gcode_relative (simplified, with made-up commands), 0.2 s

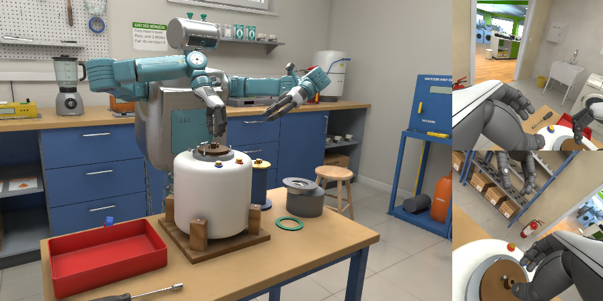R 522 -106 1046, 0 0 -100, 100 1 0, 29, tips 15 25 124, 24 69 126, 6 69 125. L 625 17 1107, -41 -71 -57, -87 50 0, 36, tips 15 -21 125, 24 -72 125, 6 -72 125. Base. Camera 1374 -579 1243, -83 50 -26, 51 86 3

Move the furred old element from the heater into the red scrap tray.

T1 G91 G1 X-0.3 Y-0.7 Z-6.2 A0.0 B0.0 C-0.3 S29.5
T2 G91 G1 X-0.3 Y-0.4 Z0.1 A0.0 B0.0 C0.0 S35.9
